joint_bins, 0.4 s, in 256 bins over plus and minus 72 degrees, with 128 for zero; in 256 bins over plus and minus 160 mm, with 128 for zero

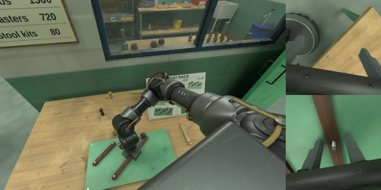R joints 68 13 -116 107 -65 -29 72, 349 -109 32, -1 0 -100, -94 -34 0, 44. L joints 93 74 -122 125 -65 -16 -125, 331 450 163, 0 0 -100, 99 13 0, 110. Torso joints 893. Base. Camera 119 -42 769, 59 -36 -72, -52 -85 0

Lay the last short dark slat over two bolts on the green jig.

136 128 132 141 119 133 141 102 128 128 128 128 128 128 128 255 128 128 128 128
